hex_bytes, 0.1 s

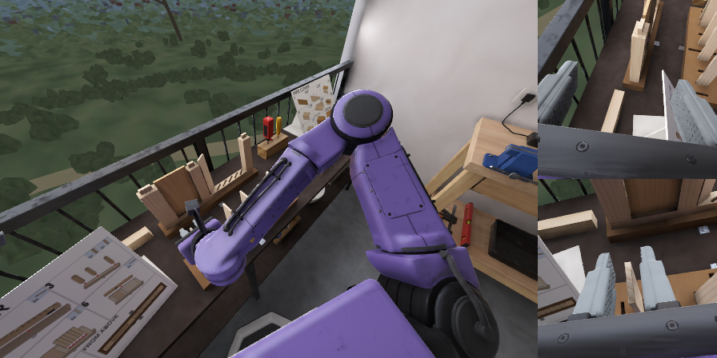R -210 449 230, -61 57 55, 68 2 73, 28. L -538 305 166, 43 49 76, 82 15 -56, 94. Base. Camera 1483, 0 73 68, 100 0 0

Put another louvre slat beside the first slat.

8027FC80480A7ED811FFF800800800800800800000800800800
